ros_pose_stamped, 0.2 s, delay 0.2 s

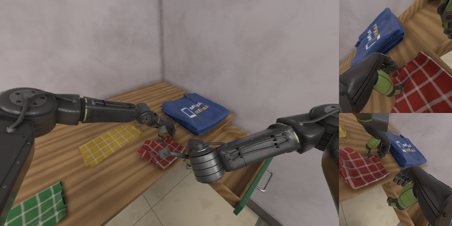R 416 -77 850, 16 7 -99, 97 -20 14, 46, tips 15 16 124, 21 77 125, 4 77 125, -12 78 121, -28 80 109. L 568 12 808, 1 0 -100, -65 76 -1, 46, tips 15 -16 124, 21 -77 125, 4 -78 125, -13 -78 122, -27 -80 109. Base. Head 0 36. Camera 111 0 1295, 81 0 -59, 0 -100 0
right_pose: {position: {x: 0.4159, y: -0.0768, z: 0.8503}, orientation: {x: 0.770, y: 0.632, z: 0.082, w: 0.024}}
right_gripper: {position: 0.0460}
right_thumb: {thumb_x: 0.0149, thumb_y: 0.0162, thumb_z: 0.1241}
right_index: {index_x: 0.0210, index_y: 0.0774, index_z: 0.1251}
right_middle: {middle_x: 0.0038, middle_y: 0.0771, middle_z: 0.1255}
right_ring: {ring_x: -0.0121, ring_y: 0.0777, ring_z: 0.1212}
right_little: {little_x: -0.0277, little_y: 0.0799, little_z: 0.1088}
left_pose: {position: {x: 0.5682, y: 0.0119, z: 0.8078}, orientation: {x: -0.349, y: 0.937, z: -0.004, w: 0.003}}
left_gripper: {position: 0.0463}
left_thumb: {thumb_x: 0.0153, thumb_y: -0.0160, thumb_z: 0.1243}
left_index: {index_x: 0.0209, index_y: -0.0770, index_z: 0.1253}
left_middle: {middle_x: 0.0039, middle_y: -0.0776, middle_z: 0.1254}
left_ring: {ring_x: -0.0126, ring_y: -0.0778, ring_z: 0.1215}
left_little: {little_x: -0.0272, little_y: -0.0799, little_z: 0.1091}
base: {forward: 0.0000, left: 0.0000, turn_left: 0.000}
head: {pan: 0.000, tilt: 0.628}

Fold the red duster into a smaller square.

right_gripper: {position: 0.0462}
right_thumb: {thumb_x: 0.0150, thumb_y: 0.0159, thumb_z: 0.1241}
right_index: {index_x: 0.0210, index_y: 0.0775, index_z: 0.1251}
right_middle: {middle_x: 0.0038, middle_y: 0.0771, middle_z: 0.1254}
right_ring: {ring_x: -0.0121, ring_y: 0.0779, ring_z: 0.1213}
right_little: {little_x: -0.0277, little_y: 0.0800, little_z: 0.1088}
left_pose: {position: {x: 0.5563, y: 0.0256, z: 0.8191}, orientation: {x: -0.350, y: 0.937, z: -0.003, w: 0.003}}
left_gripper: {position: 0.0464}
left_thumb: {thumb_x: 0.0151, thumb_y: -0.0163, thumb_z: 0.1243}
left_index: {index_x: 0.0210, index_y: -0.0776, index_z: 0.1255}
left_middle: {middle_x: 0.0042, middle_y: -0.0774, middle_z: 0.1254}
left_ring: {ring_x: -0.0124, ring_y: -0.0772, ring_z: 0.1217}
left_little: {little_x: -0.0280, little_y: -0.0795, little_z: 0.1093}
base: {forward: 0.0002, left: 0.0001, turn_left: 0.000}
head: {pan: 0.000, tilt: 0.630}
